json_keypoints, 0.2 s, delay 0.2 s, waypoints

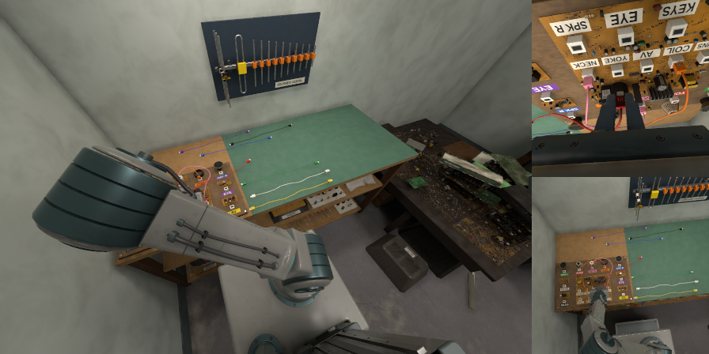R 470 272 92, 56 4 -83, 2 100 7, 13. Base. Camera -6 122 745, 58 -23 -78, -37 -93 0
{"arm": {"points": [403.2, 266.7, 191.3, 469.7, 255.6, 90.7, 470.3, 288.4, 92.8]}, "base": [0.0, 0.0, 0.000]}

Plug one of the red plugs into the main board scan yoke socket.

{"arm": {"points": [392.5, 272.6, 163.9, 466.6, 264.1, 69.3, 466.3, 284.1, 69.4]}, "base": [0.2, 0.0, 0.000]}
